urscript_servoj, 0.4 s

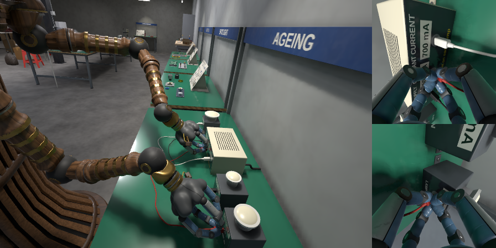R joints -53 18 79 117 158 66 -156, 698 -498 65, 63 -49 -60, 20 -64 74, 5, tips 0 -17 176, 6 -4 170, -2 8 171, -17 4 177. L joints 8 90 -121 93 -148 61 -28, 809 -110 65, 74 -11 -67, -57 -63 -52, 5, tips 0 17 176, 6 4 170, -3 -7 171, -18 -4 177. Torso joints 293. Camera 468 -770 586, 29 83 -48, 95 -29 8
servoj([-0.9273, 0.3160, 1.3847, 2.0457, 2.7588, 1.1459, -2.7179]) # right
rq_move(249) # right
set_thumb([0.000, -0.017, 0.176]) # right
set_index([0.006, -0.004, 0.170]) # right
set_middle([-0.002, 0.008, 0.171]) # right
set_ring([-0.017, 0.004, 0.177]) # right
servoj([0.1400, 1.5702, -2.1122, 1.6170, -2.5824, 1.0603, -0.4877]) # left
rq_move(249) # left
set_thumb([0.000, 0.017, 0.176]) # left
set_index([0.006, 0.004, 0.170]) # left
set_middle([-0.003, -0.007, 0.171]) # left
set_ring([-0.018, -0.004, 0.177]) # left
set_torso([0.293])

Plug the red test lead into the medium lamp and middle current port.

servoj([-0.8802, 0.3411, 1.3552, 2.0100, 2.7539, 1.1186, -2.7355]) # right
rq_move(255) # right
set_thumb([0.002, 0.005, 0.162]) # right
set_index([-0.012, 0.000, 0.156]) # right
set_middle([0.000, -0.012, 0.155]) # right
set_ring([0.011, -0.010, 0.157]) # right
servoj([0.1287, 1.5608, -2.1130, 1.5734, -2.5802, 1.0377, -0.5026]) # left
rq_move(255) # left
set_thumb([0.001, -0.005, 0.161]) # left
set_index([-0.012, 0.000, 0.156]) # left
set_middle([0.000, 0.014, 0.156]) # left
set_ring([0.011, 0.010, 0.157]) # left
